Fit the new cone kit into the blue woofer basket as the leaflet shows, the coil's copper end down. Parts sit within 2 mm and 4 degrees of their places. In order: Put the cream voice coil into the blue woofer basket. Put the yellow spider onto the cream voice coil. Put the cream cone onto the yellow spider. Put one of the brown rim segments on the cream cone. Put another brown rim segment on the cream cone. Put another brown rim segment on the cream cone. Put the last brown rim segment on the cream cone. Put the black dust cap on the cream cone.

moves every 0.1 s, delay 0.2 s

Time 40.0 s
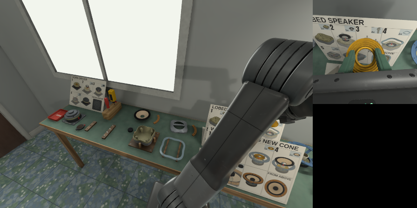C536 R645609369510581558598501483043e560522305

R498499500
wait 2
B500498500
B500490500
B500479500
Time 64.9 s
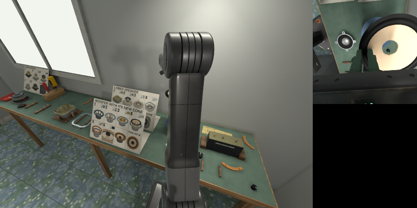C536 R529607411499600497535503594011e518520325

B500490500
B500495500
hold
hold
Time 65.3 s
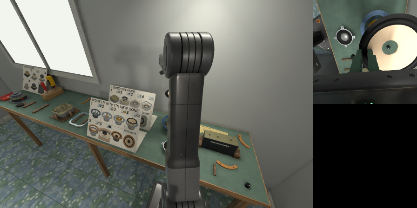C536 R529607411499600497535503594011e518520325

hold
hold
R500511498
R500524498
R499529499
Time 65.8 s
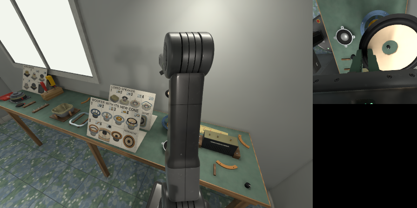C536 R530607411499600497535503594011e519521326

R499528499
R500528498
R500528498
R500528498501501500500
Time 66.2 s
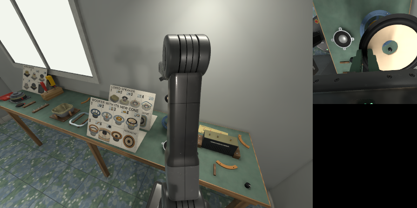C536 R529620411499600497535503594011e518523330

R500529498
R500528498
R499528498
R499528498
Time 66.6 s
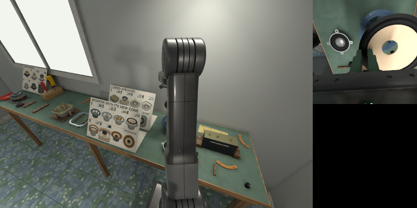C536 R529632411499600497536503593011e518525335

R500528498
R500528498
R500528498
R499528499501501501500
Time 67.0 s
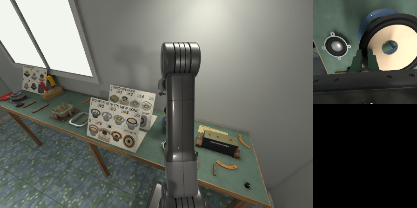C536 R529643411499600497536503593011e518528340

R499528498
R500526498
R500524499
R500517499
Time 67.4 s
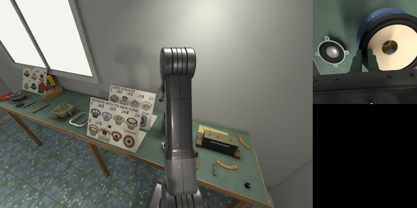C536 R528658410498600498537503593011e517534348

R500510499
R500504498
hold
hold
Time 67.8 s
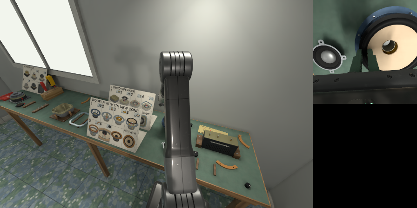C536 R528664410498600498537503593011e517536351

hold
R500500500
R501502500
R501503500500500499500
R501504499
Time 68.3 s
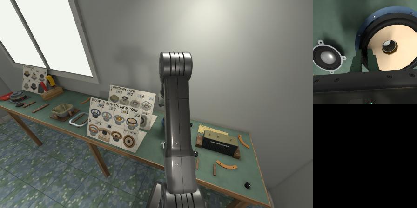C536 R528665410498600498537502593011e517536351

R500504499
R500504499
R500504499
R500505499
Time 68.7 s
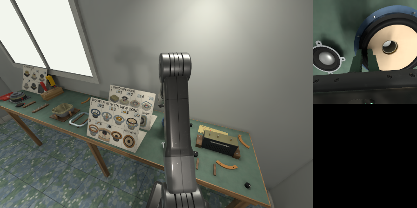C536 R528667411499600498537502593011e517538353

R501505499
R501504499
R500504499
R500504499
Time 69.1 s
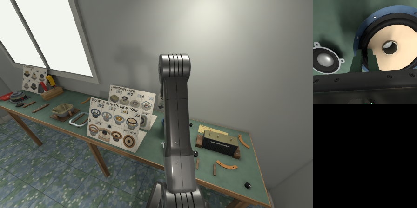C536 R528669411499600498537502593011e516539354

R500503499
hold
hold
hold
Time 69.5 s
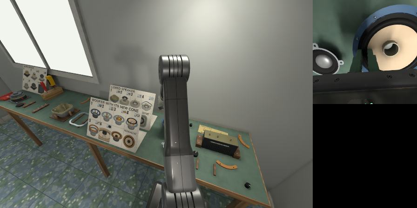C536 R528671411499600498537502593011e516540355

R501500499500500500507
hold
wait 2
R500499499
hold
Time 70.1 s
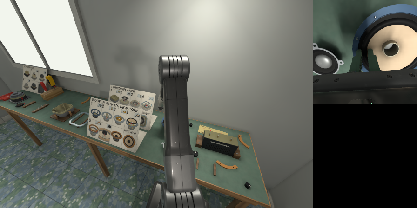C536 R529671411499600498537502593018e516540355

R501492496
R504479491
R510473479
R517477465501499500500
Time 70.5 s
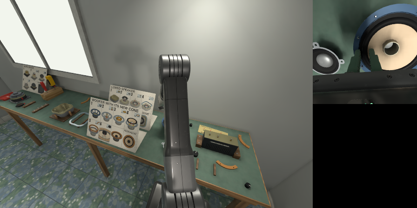C536 R529667409499600498537502593018e517537352

R523485455500499500520
R525491451500499500500
R524496450
R524498450500499500500
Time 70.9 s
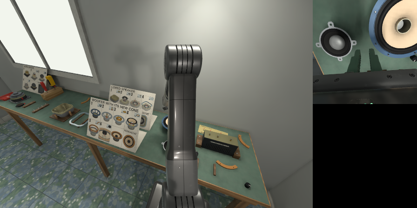C536 R538660392499600499536502593018e521528339

R526499450
R528499452
R531499454500499499500
R535499457
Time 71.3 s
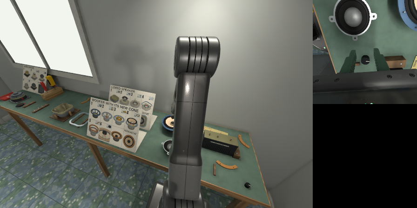C536 R549660371499600499535501594038e527522329

R539500461
R543500466500499500500
R547500472
R550500478500499499500
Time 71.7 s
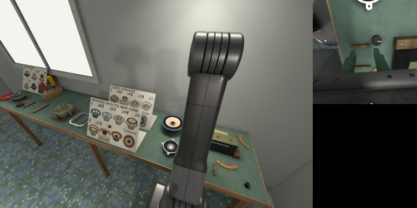C536 R565660354499600500533501594038e536520322

R552500485
R554501491
R555506495500499499500
R554513496
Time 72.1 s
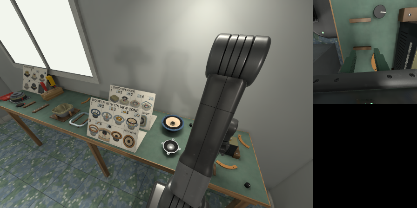C536 R587660347499600500533500595038e548522320

R546523497
R535533497500499499500
R523534499
R511526499
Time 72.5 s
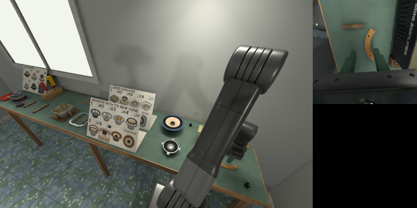C536 R604667346499600500532500595038e560528324

R503515500
hold
R499501500
hold
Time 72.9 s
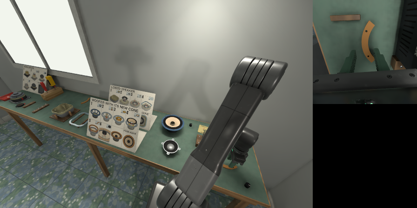C536 R609677345500600500531500595038e570536330

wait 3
R498499500
R497499500
hold
hold
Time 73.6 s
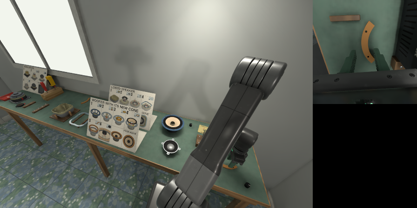C536 R609677345500600500531500595038e570536330

hold
R499510499
R499520499
R499522500
R499518500
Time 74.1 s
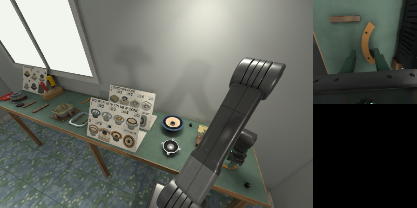C536 R609682345500600500531500595038e572539333

R499513500
R499509499
hold
hold
